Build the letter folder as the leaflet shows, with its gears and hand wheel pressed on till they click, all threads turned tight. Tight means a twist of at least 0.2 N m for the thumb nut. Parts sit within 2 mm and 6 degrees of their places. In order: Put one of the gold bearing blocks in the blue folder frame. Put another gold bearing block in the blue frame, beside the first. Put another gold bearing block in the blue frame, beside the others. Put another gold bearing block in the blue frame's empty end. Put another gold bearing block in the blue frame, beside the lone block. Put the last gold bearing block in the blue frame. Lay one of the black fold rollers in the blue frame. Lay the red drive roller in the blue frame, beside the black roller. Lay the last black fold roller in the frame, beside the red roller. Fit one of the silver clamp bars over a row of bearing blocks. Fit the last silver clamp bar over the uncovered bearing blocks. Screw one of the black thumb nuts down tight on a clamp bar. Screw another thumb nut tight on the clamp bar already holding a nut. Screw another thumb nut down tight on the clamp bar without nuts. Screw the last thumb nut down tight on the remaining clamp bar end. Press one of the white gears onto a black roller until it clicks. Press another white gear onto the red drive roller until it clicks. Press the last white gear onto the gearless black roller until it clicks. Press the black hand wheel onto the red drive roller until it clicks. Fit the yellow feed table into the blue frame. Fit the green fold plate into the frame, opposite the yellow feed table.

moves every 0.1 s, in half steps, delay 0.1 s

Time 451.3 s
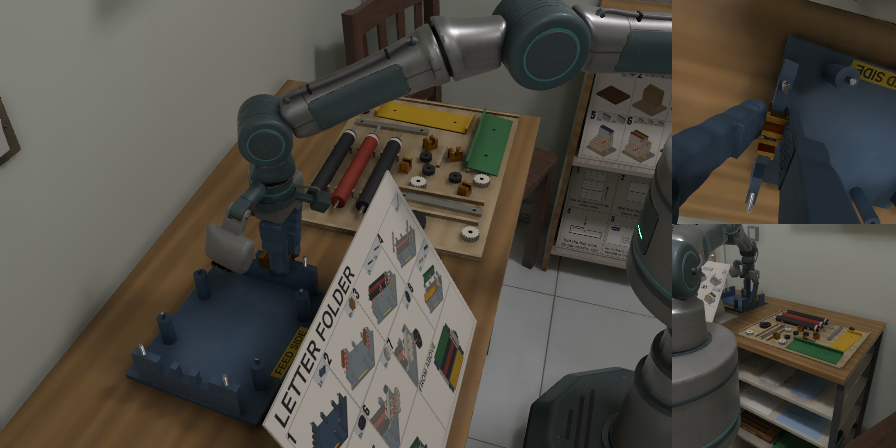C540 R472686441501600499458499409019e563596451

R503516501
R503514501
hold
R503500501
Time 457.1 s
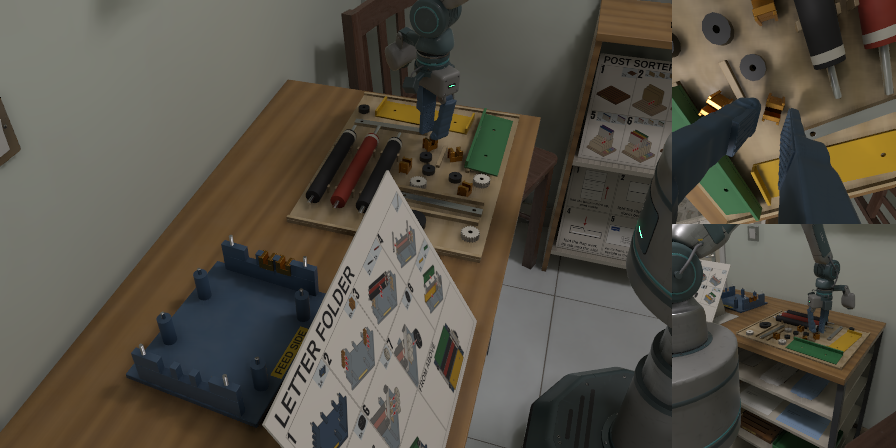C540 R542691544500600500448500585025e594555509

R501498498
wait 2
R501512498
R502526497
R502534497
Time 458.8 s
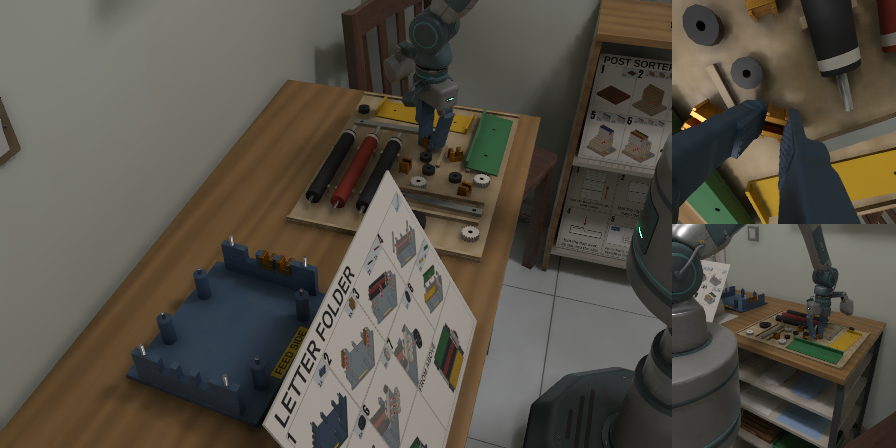C540 R542698544500600500447500585019e591559510

hold
R502494497
R502478497
R499458497500498500500
R488448490501478503500
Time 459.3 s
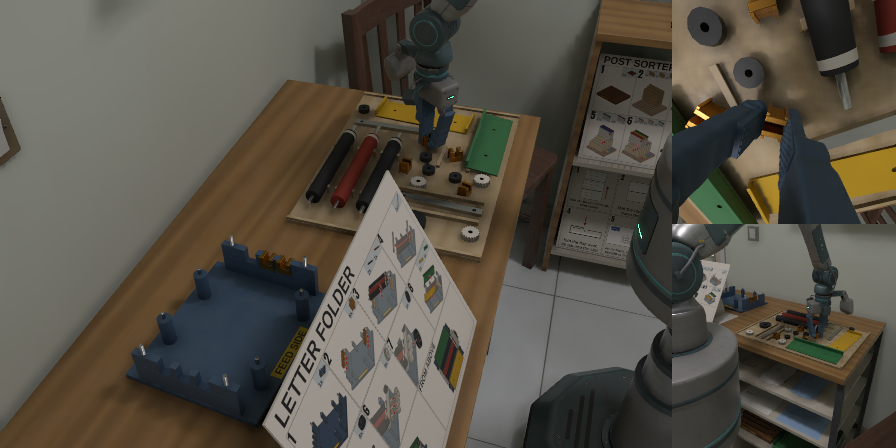C540 R542695544500600500447500585019e593557509

R474452477500454504500
R461462465501432506500
R450468460502418507500
R447472456502412509500
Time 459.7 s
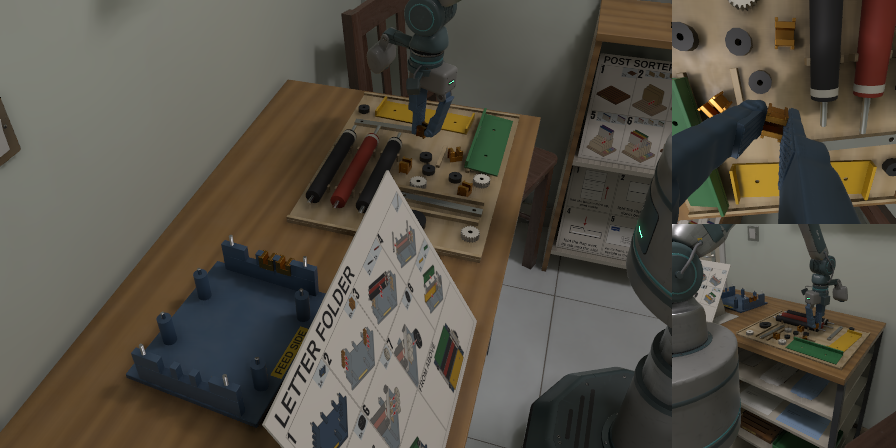C540 R535687538496600500417497555019e593553504

R447472456501410509500
R448472458502410510500
R446470457503408510500
R447470456505410509500
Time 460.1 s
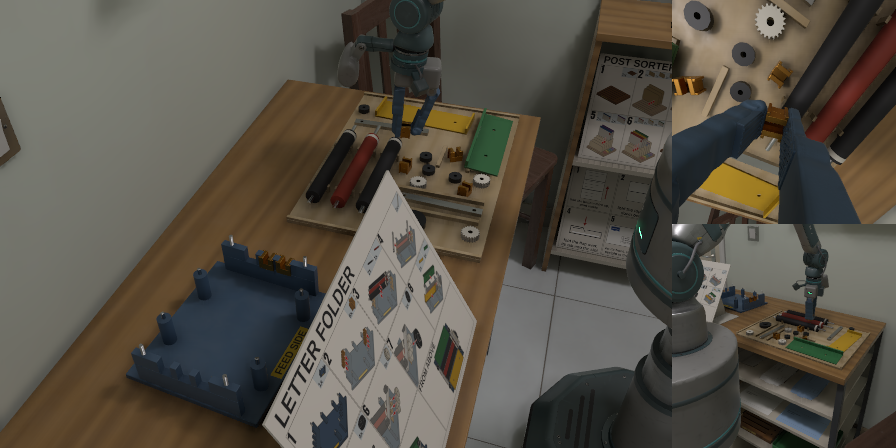C540 R525682531491600499400491503019e592552500

R448472456506410510500
R447472457508410512500
R449472458509410512500
R452474462508418511500
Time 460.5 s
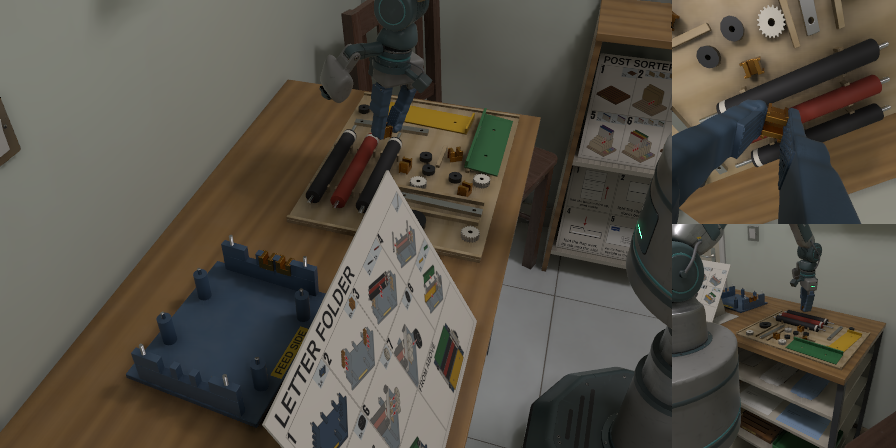C540 R513676521485599496424486436019e589551494

R459482465507428508500
R469494474506444506500
R478502481504462505500
R491502489500482504500
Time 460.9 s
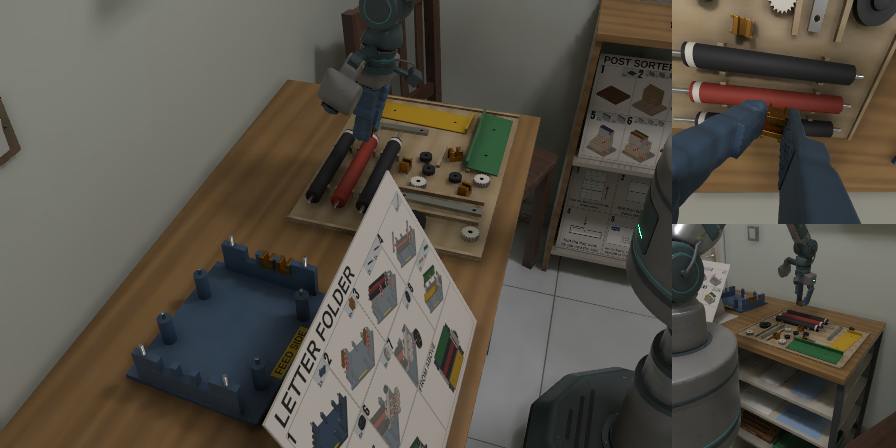C540 R506675516482598494457486411019e587552492

R498500496
hold
R503498501500500500500
hold
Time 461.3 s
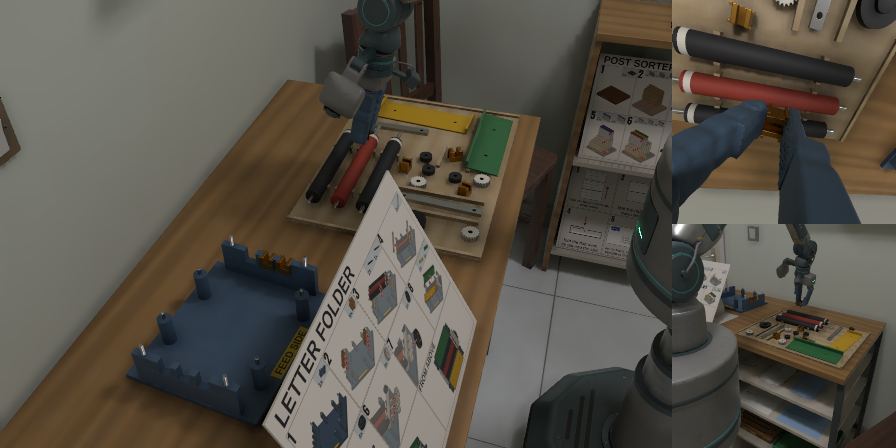C540 R505675515481598493460486410019e587553492

B501503500
B502511500
B504523500
B506536500
B509547500
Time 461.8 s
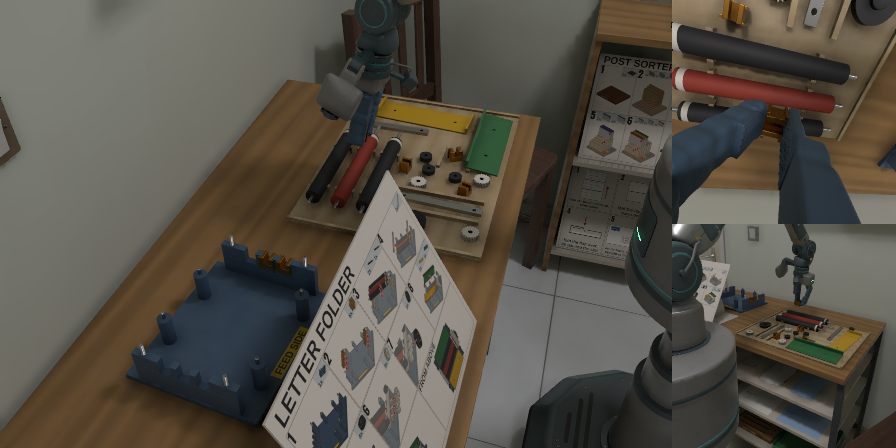C540 R503675512481598492460485410019e584553488

R500498496502500499500 B510556500
B511563500
R504496498 B512567501
B513569501
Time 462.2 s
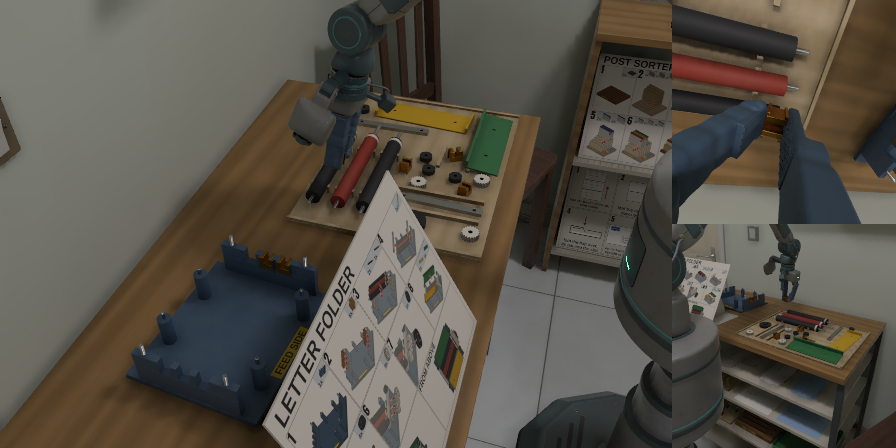C540 R489675490482598493460486410019e569553464

B513568500
B512565500
B510558500
B509550501
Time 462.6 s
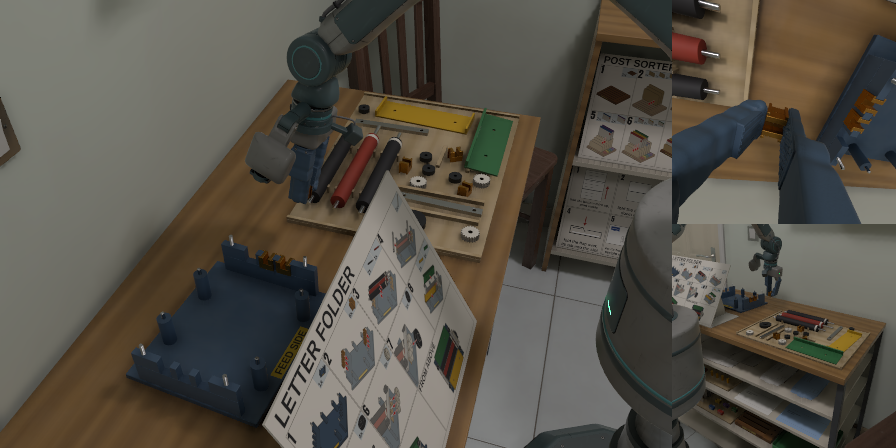C540 R474675467482598493460486410019e555552441

B507540500
B505528500
B503515500
hold
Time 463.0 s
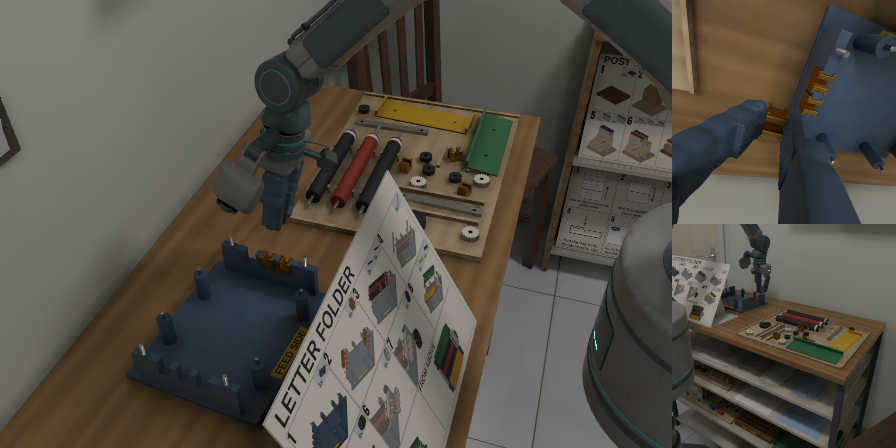C540 R467675454482598494460487410019e548552431

hold
hold
hold
hold
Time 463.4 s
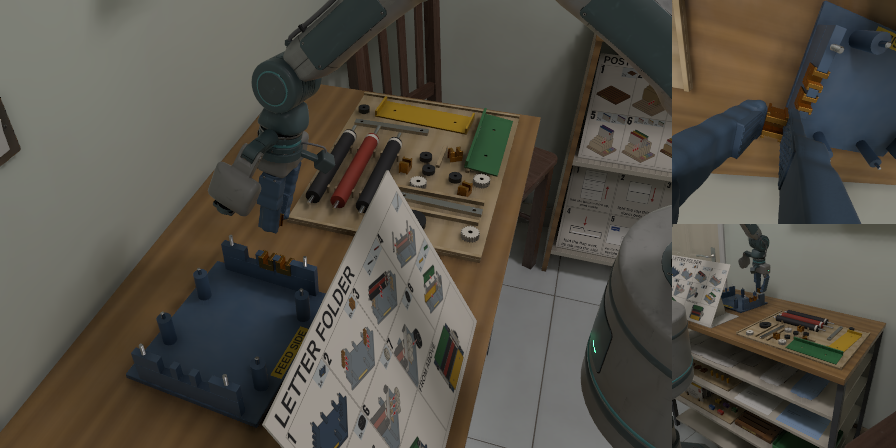C540 R466675454482598493460486410019e548552431

hold
R501496497
R490496489
R477498480
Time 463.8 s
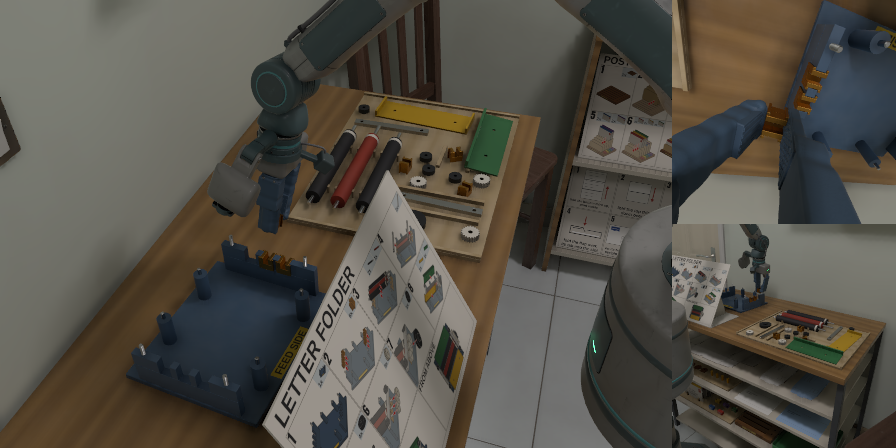C540 R466675453482598493460486410019e548553430

R464502473
R461506471
R471512479
R487518488
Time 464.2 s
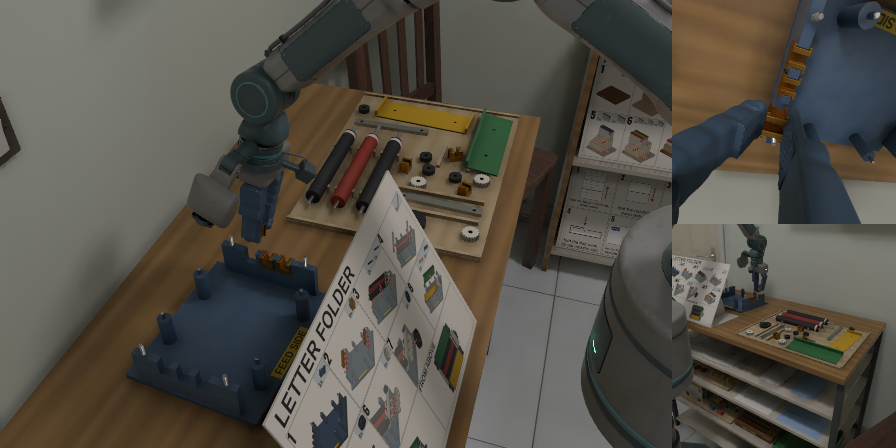C540 R458677448482598493460487410019e543557428

R498512496
hold
hold
hold
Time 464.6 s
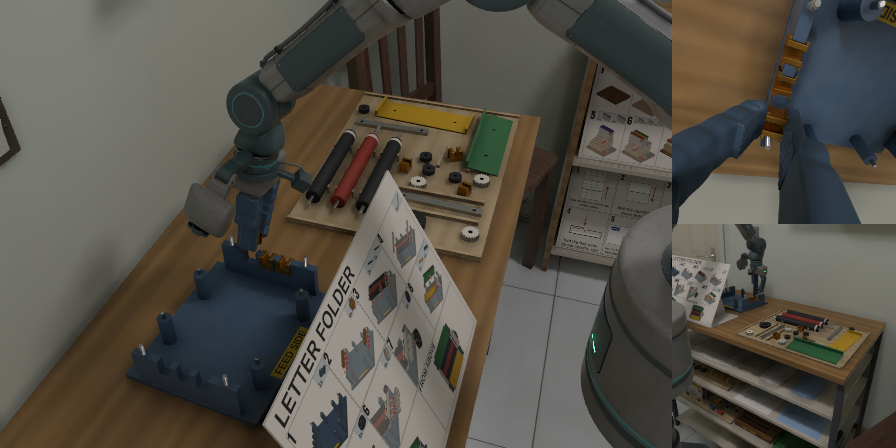C540 R458679448482598493460486410019e543558428

hold
R499502503499502503500
R497506504500504504500
R499506503
R502502499
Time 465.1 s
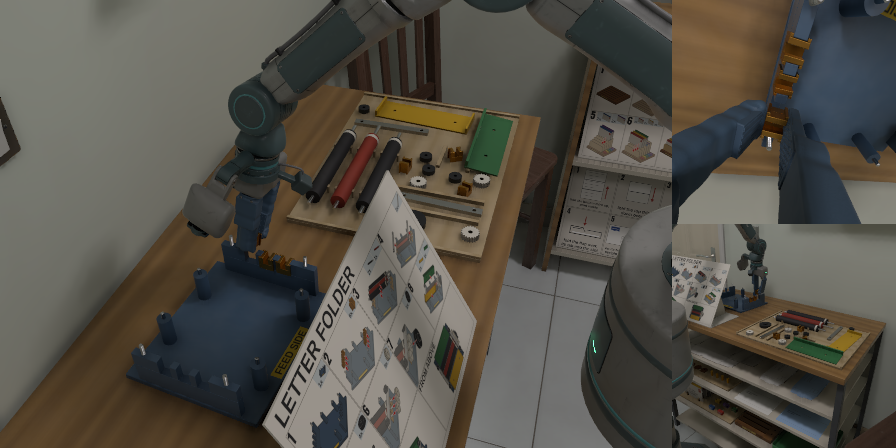C540 R457680448480598493458485410019e542559428

R502502499
R502506499
R502506499
hold
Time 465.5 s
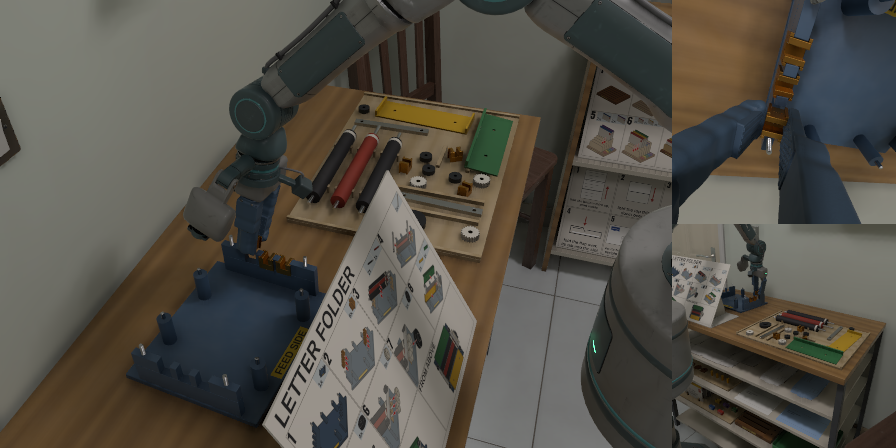C540 R457682448480598494458485410019e542560428

R503498494
R504500491
R504500491
R502500492500500496500
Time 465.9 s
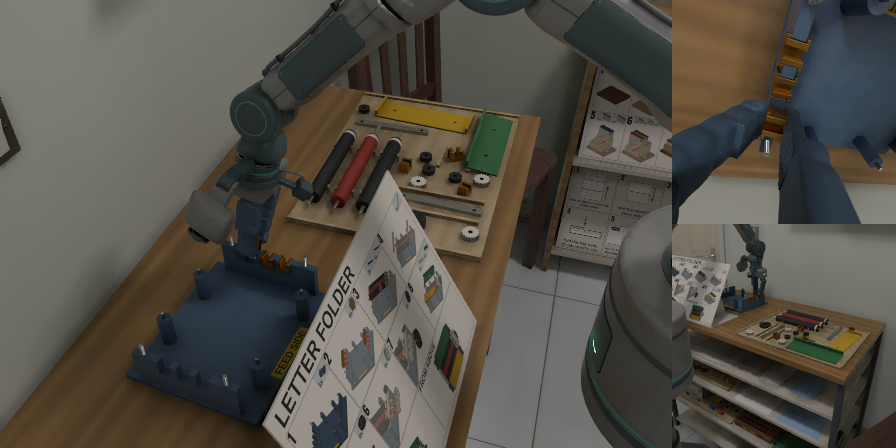C540 R457682448479598494459486410019e542559428

R503504492502500487500
R502506495505500479500
R503510496508500476500
R501512497507500479500
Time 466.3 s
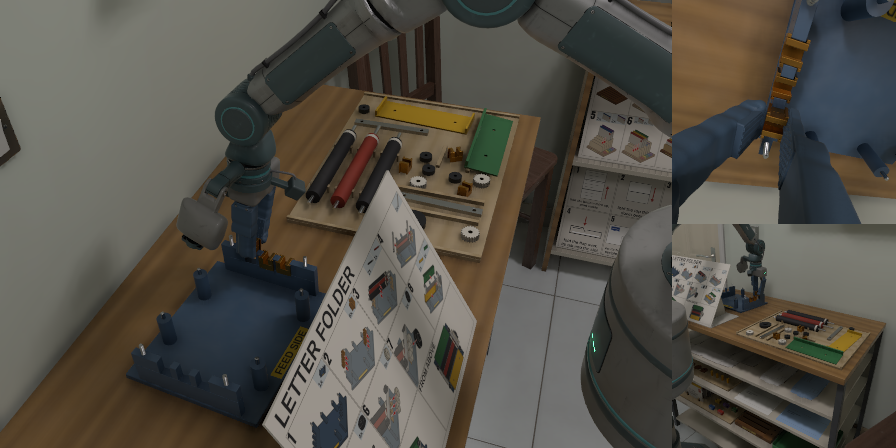C540 R457683448490599497458493410019e540562427

R502510499505502487500
hold
hold
hold
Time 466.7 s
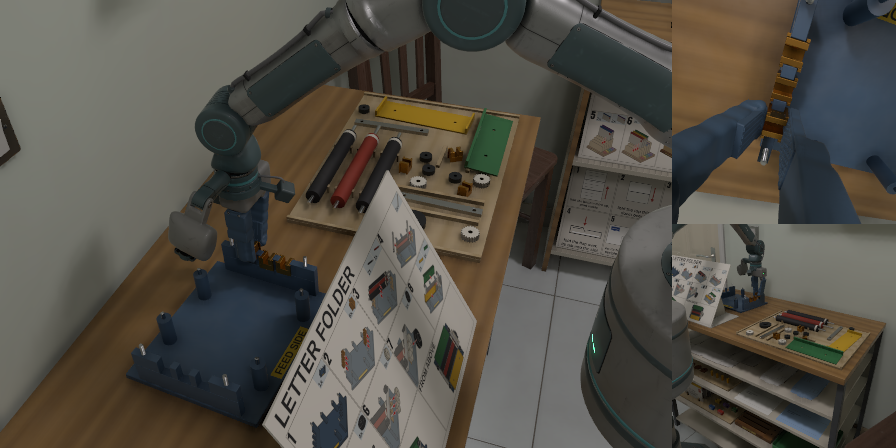C540 R457685447498600500457499410019e536568425

R502504499
R502512499
R502518499
R502516499
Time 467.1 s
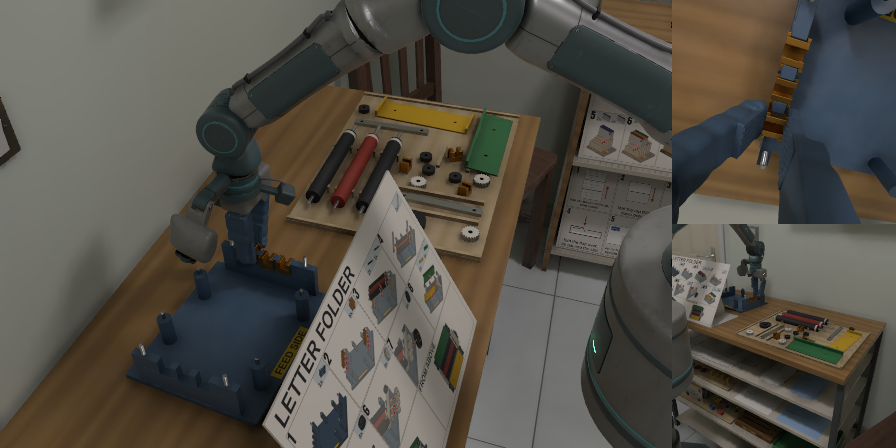C540 R457687448498600500457499410019e535570426

R502508499
hold
hold
R502498499500500500510
R502498499500500500509
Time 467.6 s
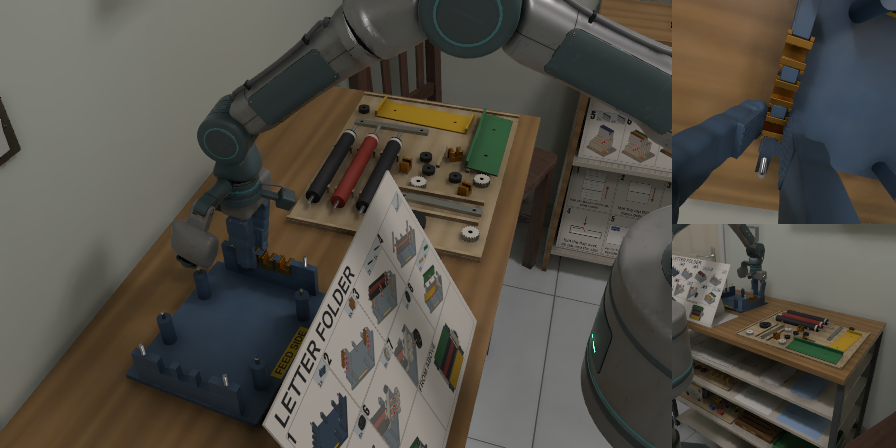C540 R457688448498600500457499410019e535570426

hold
hold
R502496499
R502490499
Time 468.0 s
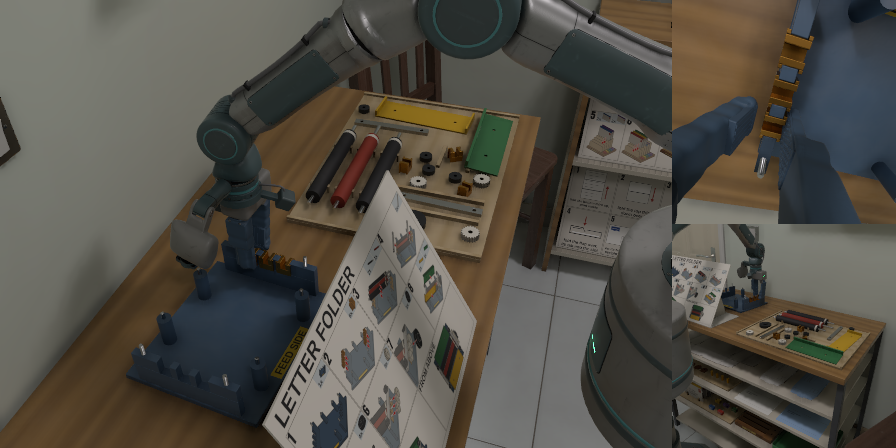C540 R457688447498600500457499410028e535571426

R501482497
R501464497
R502450499
R502458499
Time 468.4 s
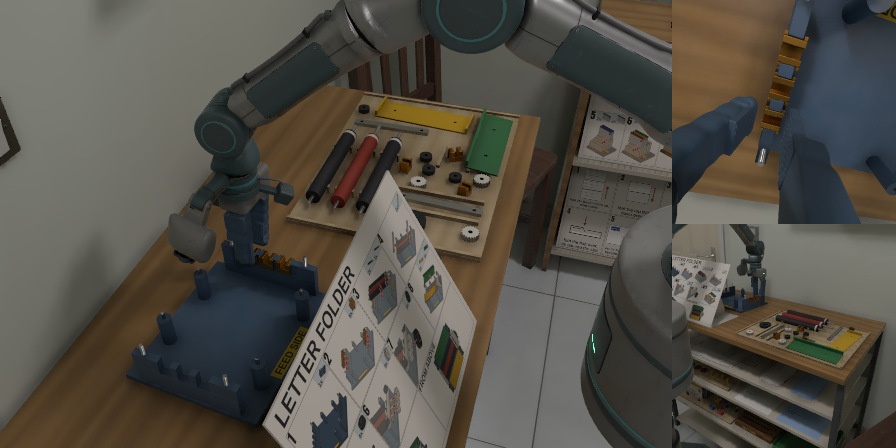C540 R457684447498600500457499410028e536569425

hold
hold
hold
hold
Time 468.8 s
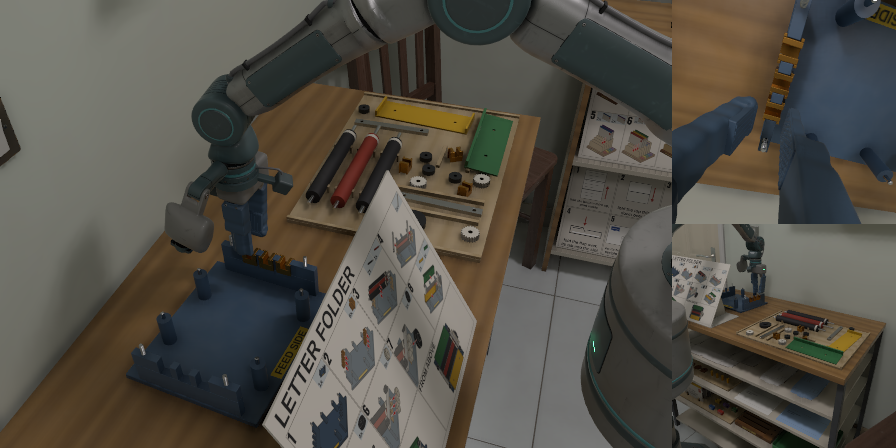C540 R457681447498600500457499410028e537566425

hold
hold
R504496503
hold
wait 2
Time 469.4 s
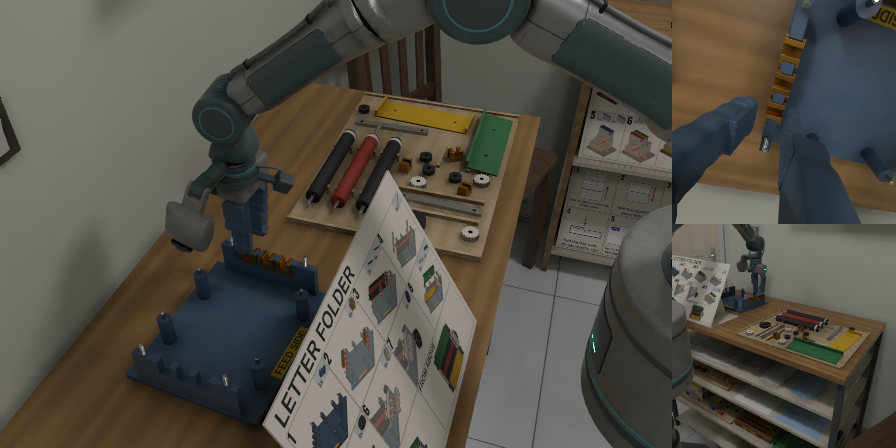C540 R457680447498600500457499410028e537566425

R515480508500498500497
R530464521500494500500
R557466546500488500500
R583484568500484500500
R600500584499482498500
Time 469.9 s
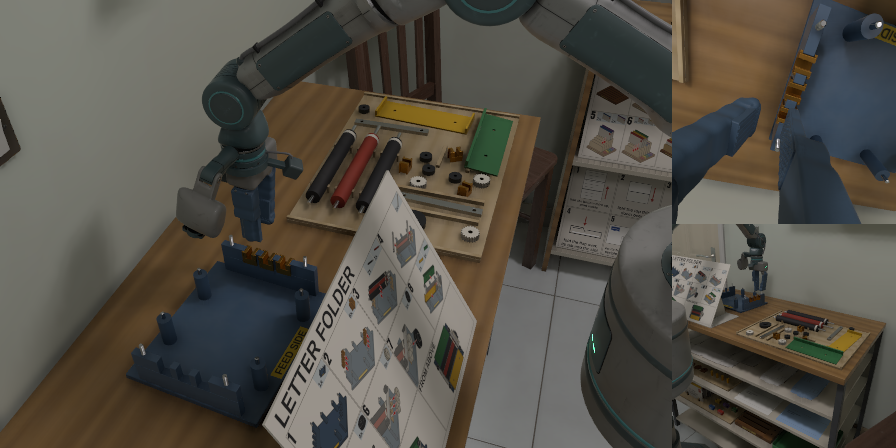C540 R465676453498600500462499407025e543558429

R607504587499480498500
R609508587499480498500
R608510586501480497500
R606510585501480498500
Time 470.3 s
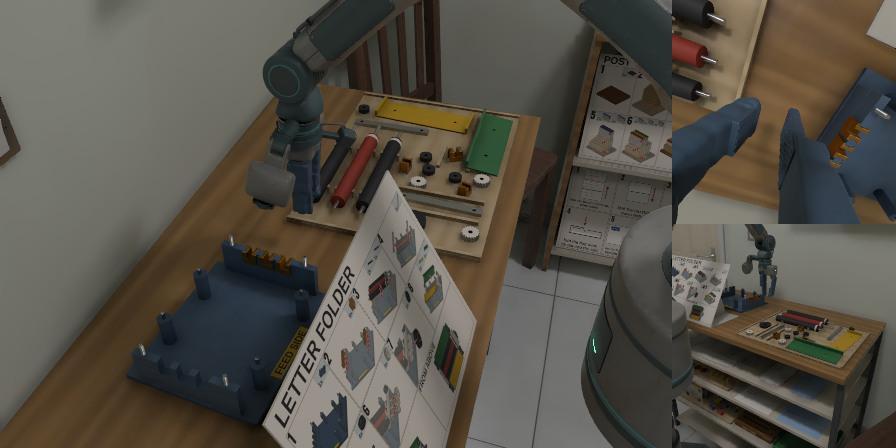C540 R483677469498600499474499404025e551552437

R606508586501480498500
R606508587502482498500
R607508587502482498500
R605510586500480498500
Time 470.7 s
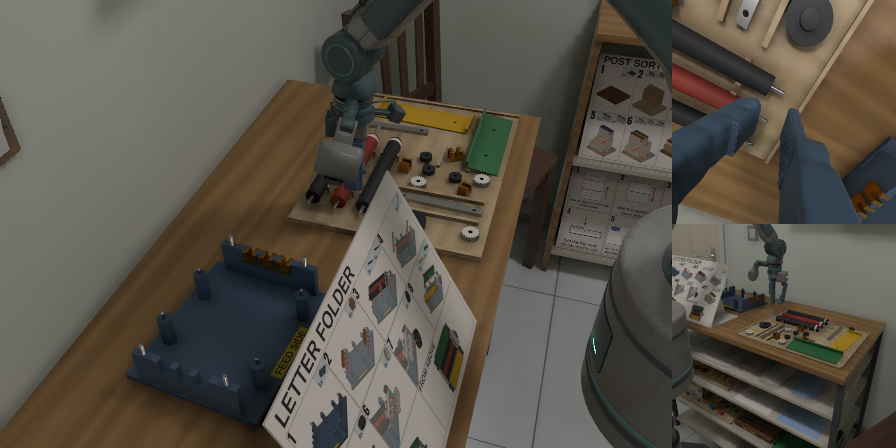C540 R507680489499600500489500401025e563548449

R606510585500480498500
R607510586502480498500
R606508586502480498500
R606508586502480498500
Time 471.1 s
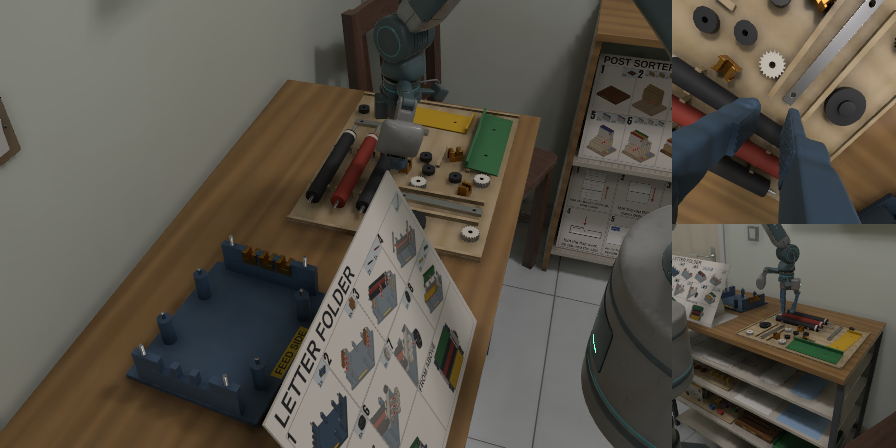C540 R525682505499600499501499400025e571548457

R604512582502482498500
R592516573502484498500
R573522559500486498500
R549530540500490498500
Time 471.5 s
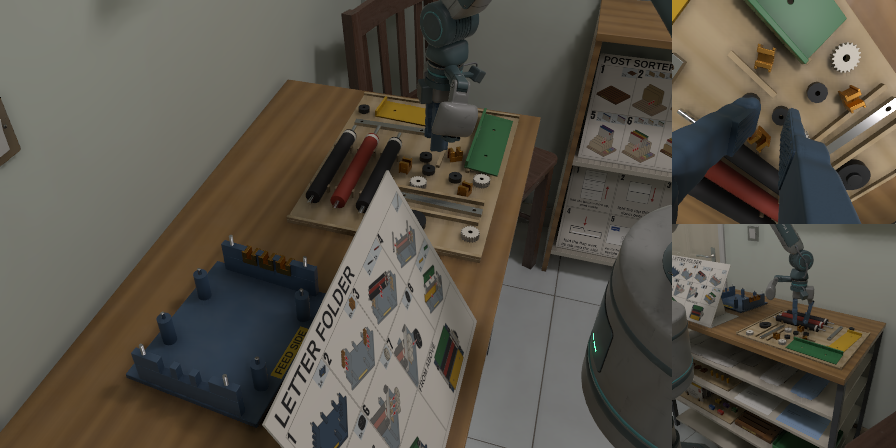C540 R548685523499600500516500401025e583551470

R529534521
R511522506502498498500
R504506501
hold
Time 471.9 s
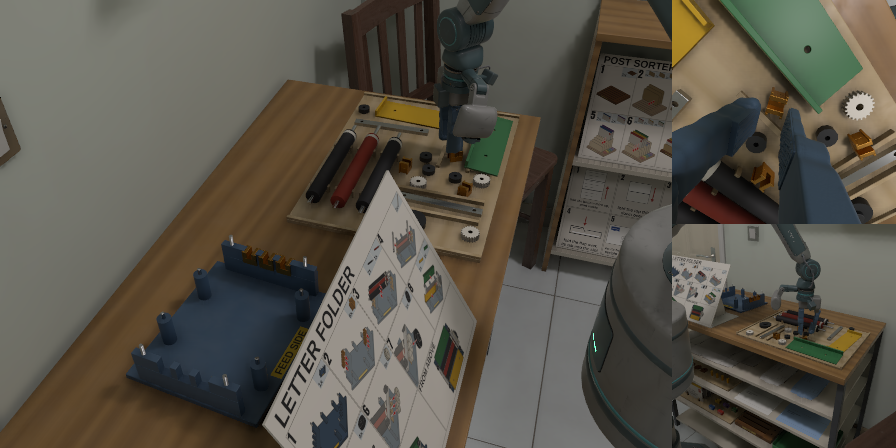C540 R553691528500600499519499402025e584555473

hold
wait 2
R498498498
hold
hold
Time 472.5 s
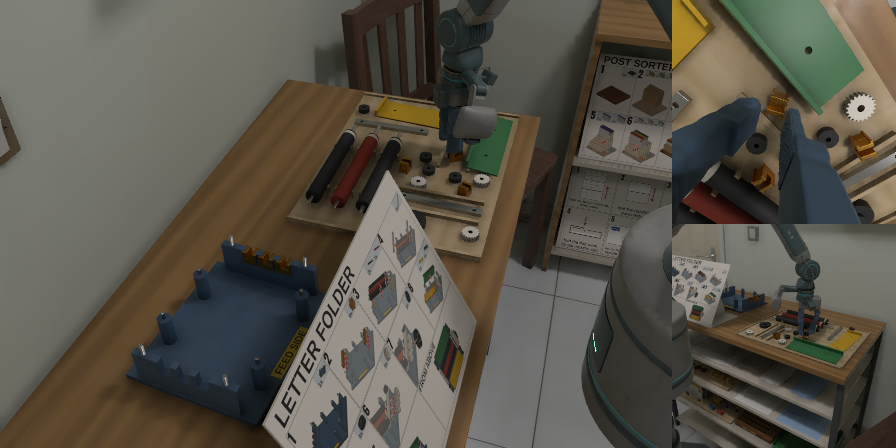C540 R553691528500600500519500402025e583555473

R501496496
hold
hold
R500512498500502500500
R500526498500504500500
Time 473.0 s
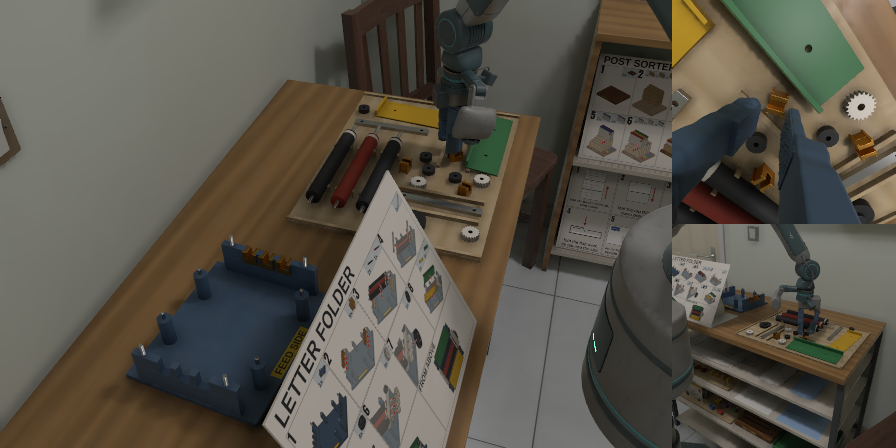C540 R553691528500600500519500402025e583555473

R501534496
R501528496
R501516496
hold
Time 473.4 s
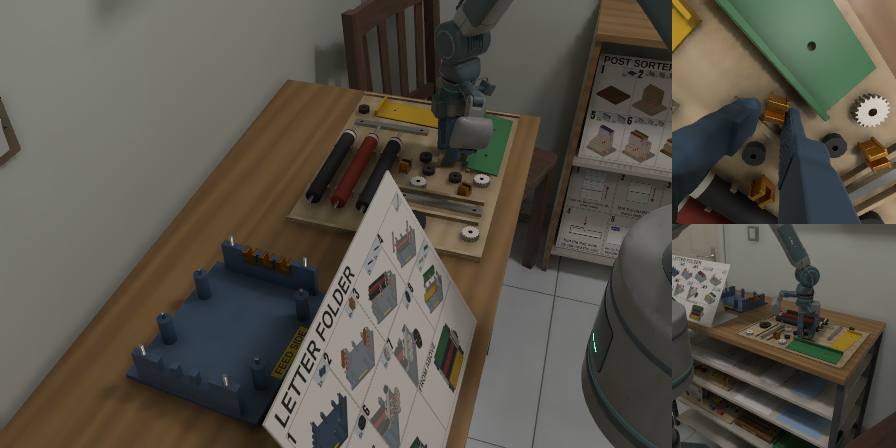C540 R552698528500600500518500402025e582559476

hold
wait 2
R502496498502500500484
hold
hold
